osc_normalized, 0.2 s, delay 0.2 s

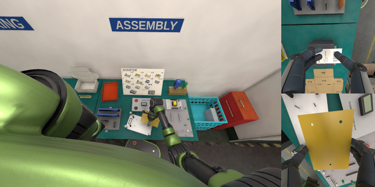R 359 34 109, 6 3 -100, 100 3 6, 104, tips 0 -60 146, 12 61 147, -12 61 147. L 125 635 150, 0 0 -100, -97 -23 0, 29, tips 0 24 145, 12 -22 146, -12 -22 146. Base. Camera 93 26 1015, 45 17 -87, 36 -93 0

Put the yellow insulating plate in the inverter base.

[-0.079, 0.072, -0.127, -0.018, 0.023, 0.017, -0.42, 0.000, 0.000, 0.000, 0.000, 0.000, 0.000, 0.000, 0.000, 0.000, 0.000, 0.000, 0.000, 0.000, 0.000, 0.000, 0.53, 0.000, 0.000, 0.000, 0.000, 0.000, 0.000, 0.000, 0.000, 0.000, 0.000, 0.000, 0.000]
